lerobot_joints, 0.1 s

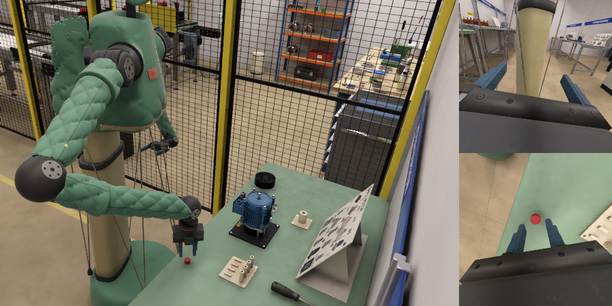R joints 8 78 -53 122 -128 62 119, 417 -462 56, 0 0 -100, 94 34 0, 40. L joints -52 50 -14 98 122 -89 29, -27 353 -4, -38 -92 3, -92 37 -10, 110. Torso joints 911. Base. Camera 656 -1449 1036, -10 88 -47, 99 15 7
{"right_j1.pos": 8.2, "right_j2.pos": 77.9, "right_j3.pos": -53.3, "right_j4.pos": 122.0, "right_j5.pos": -127.8, "right_j6.pos": 61.6, "right_j7.pos": 118.6, "right_grip.pos": 36, "left_j1.pos": -52.5, "left_j2.pos": 50.0, "left_j3.pos": -14.0, "left_j4.pos": 98.4, "left_j5.pos": 122.0, "left_j6.pos": -88.7, "left_j7.pos": 29.1, "left_grip.pos": 100, "t1.pos": 910.7, "forward.pos": 0.0, "left.pos": 0.0, "turn_left.pos": 0.0}

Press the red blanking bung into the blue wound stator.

{"right_j1.pos": 7.7, "right_j2.pos": 75.9, "right_j3.pos": -53.9, "right_j4.pos": 120.0, "right_j5.pos": -129.2, "right_j6.pos": 61.1, "right_j7.pos": 118.2, "right_grip.pos": 36, "left_j1.pos": -52.5, "left_j2.pos": 50.0, "left_j3.pos": -14.0, "left_j4.pos": 98.4, "left_j5.pos": 122.0, "left_j6.pos": -88.7, "left_j7.pos": 29.1, "left_grip.pos": 100, "t1.pos": 910.7, "forward.pos": 0.0, "left.pos": 0.0, "turn_left.pos": 0.0}
